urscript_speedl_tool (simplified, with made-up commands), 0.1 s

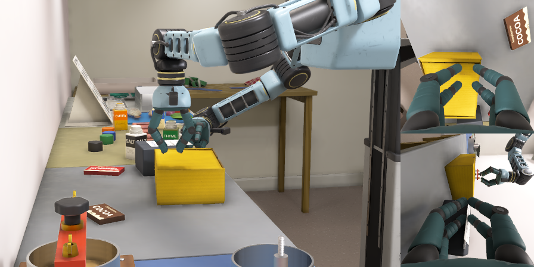R -26 309 1622, -20 12 -97, -3 -99 -12, 0, tips 18 -7 131, 19 9 131, -19 8 131, -19 -8 131. L -63 253 1289, 0 100 0, -100 0 -10, 18, tips 19 17 131, 19 -17 131, -19 -18 131, -19 17 131. Base. Camera 385, 0 17 98, 100 0 0

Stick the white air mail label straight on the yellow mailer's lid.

right: speedl(in_tool([0.008, 0.006, -0.007, 0.00, 0.00, 0.00]), a=5)
right: rq_move(255)
right: set_thumb([0.000, 0.014, -0.005])
right: set_index([0.000, -0.014, -0.005])
right: set_middle([0.000, 0.000, 0.000])
right: set_ring([0.000, 0.000, 0.000])
left: speedl(in_tool([0.000, 0.000, 0.000, 0.00, 0.00, 0.00]), a=5)
left: rq_move(214)
left: set_thumb([0.000, 0.000, 0.000])
left: set_index([0.000, 0.000, 0.000])
left: set_middle([0.000, 0.000, 0.000])
left: set_ring([0.000, 0.000, 0.000])
set_base([0.000, 0.000, 0.00])
